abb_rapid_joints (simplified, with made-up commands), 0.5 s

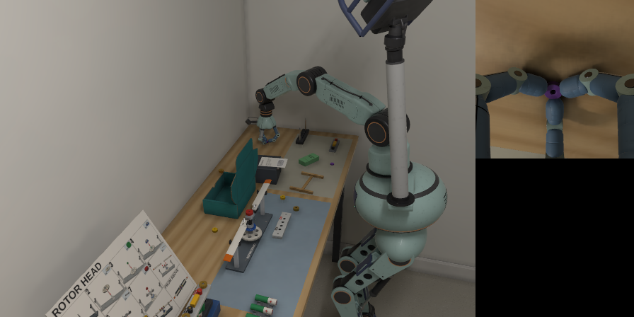R joints 33 65 50 6 58 68, 543 -371 -1, 0 1 -100, -24 -97 -1, 14, tips 0 -17 131, 12 7 131, -12 7 131. Torso joints 271. Base. Camera -67 1576 1040, 32 -81 -48, -94 -34 -6
MoveAbsJ [33.0,64.5,50.5,5.6,58.4,68.3], v10, fine, tool0;
g_MoveTo 14.4;
Set_thumb [0.0,-16.9,131.3];
Set_index [12.3,7.1,130.7];
Set_middle [-12.5,7.2,130.6];
Set_torso [271.2];
Set_base [0.0,0.0,0.0];

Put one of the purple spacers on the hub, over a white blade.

MoveAbsJ [32.9,60.5,54.3,5.5,58.5,68.5], v60, fine, tool0;
g_MoveTo 0.0;
Set_thumb [0.0,-14.2,130.4];
Set_index [8.8,5.3,129.2];
Set_middle [-8.4,4.7,129.4];
Set_base [0.0,-0.1,0.0];
